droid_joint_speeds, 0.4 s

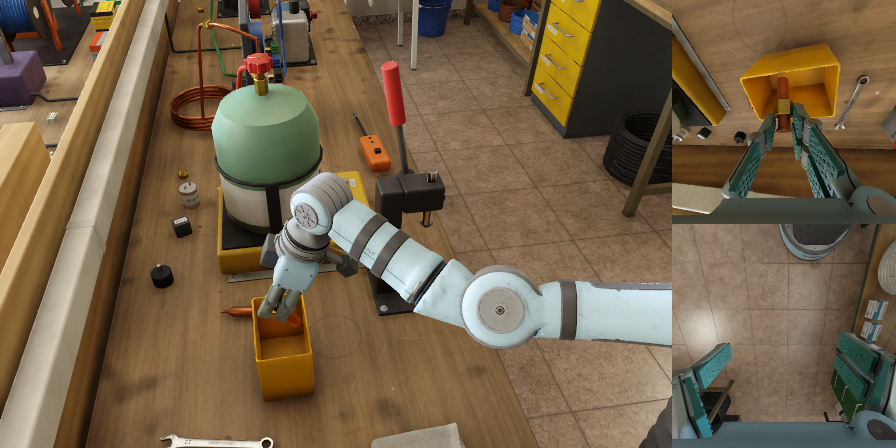R joints 70 0 46 0 -115 0, 552 -212 146, 0 0 -100, 0 100 0, 120. L joints 47 68 42 37 -87 34, 329 740 161, 19 32 -93, -98 18 -14, 21. Torso joints 408. Camera -258 717 804, 76 -9 -65, -14 -99 -2

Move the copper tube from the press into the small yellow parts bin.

[0.00, 0.00, -0.01, 0.00, 0.01, 0.00, 0.00, -0.37, -0.11, -0.17, 0.19, 0.43, 0.03, 1.00, 0.000]
